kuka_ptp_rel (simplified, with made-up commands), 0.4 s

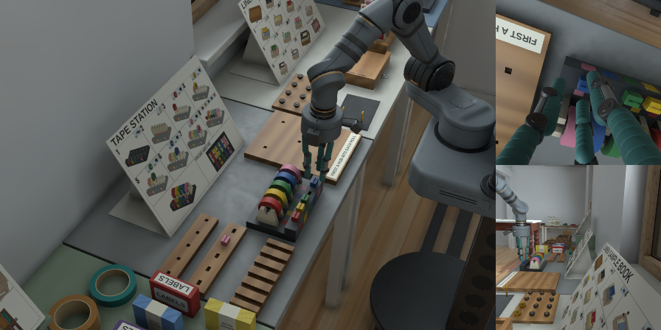R joints 33 -92 26 105 -16 57 -18, 380 221 84, 1 0 -100, -89 46 -1, 31. Torso joints 668. Base. Camera -14 1418 1232, 33 -67 -67, -90 -44 -1

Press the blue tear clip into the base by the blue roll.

PTP_REL {A1 -0.23, A2 0.58, A3 0.48, A4 -0.42, A5 0.41, A6 0.42, A7 -0.08}
